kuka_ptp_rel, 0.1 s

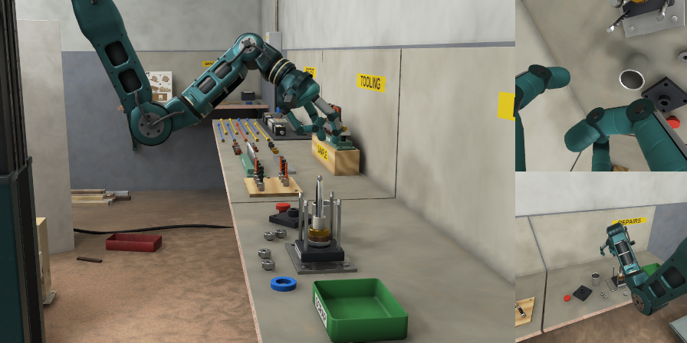R joints 0 15 117 -31 -81 -128, 559 -55 244, 43 1 -90, -54 80 -25, 53, tips 0 -42 152, -19 -11 110, -35 20 153. Torso joints 822. Base. Camera 192 -1298 433, 18 96 -20, 98 -18 -1

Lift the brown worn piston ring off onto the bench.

PTP_REL {A1 1.29, A2 -2.49, A3 1.20, A4 -0.91, A5 3.04, A6 3.55}
GRIP(53.2)
SET_index({index_x 0.3, index_y 0.1, index_z -1.3})
